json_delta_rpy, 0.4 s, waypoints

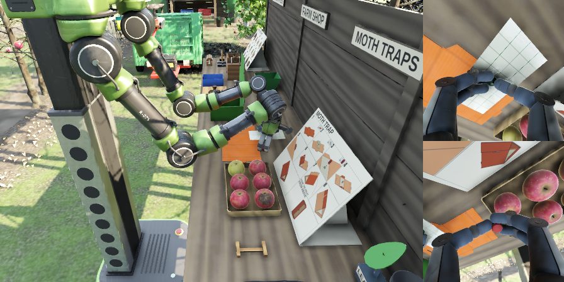R 575 -14 110, -13 1 -99, -42 -90 5, 2, tips 0 -10 129, 12 4 130, -12 14 131. L 617 174 64, 3 -3 -100, 57 -82 4, 4, tips 0 10 129, 12 -8 131, -12 -14 131. Base. Camera 393 -934 732, -3 85 -53, 100 1 -3

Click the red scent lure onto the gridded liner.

{"right": {"position": {"x": 0.0, "y": 0.6, "z": 0.4}, "rotation": {"roll": 0.0, "pitch": -0.1, "yaw": -0.1}, "grip": 0.00, "thumb": {"thumb_x": 0.0, "thumb_y": 2.2, "thumb_z": -1.0}, "index": {"index_x": 0.0, "index_y": 1.4, "index_z": 0.9}, "middle": {"middle_x": 0.0, "middle_y": -7.9, "middle_z": -4.9}}, "left": {"position": {"x": -17.0, "y": -7.4, "z": 2.8}, "rotation": {"roll": -0.2, "pitch": 0.3, "yaw": 0.3}, "grip": 0.00, "thumb": {"thumb_x": 0.0, "thumb_y": -6.6, "thumb_z": -3.8}, "index": {"index_x": 0.0, "index_y": 4.9, "index_z": -3.3}, "middle": {"middle_x": 0.0, "middle_y": 6.0, "middle_z": -2.8}}, "base": {"forward": 0.2, "left": -0.2, "turn_left": 0.0}}
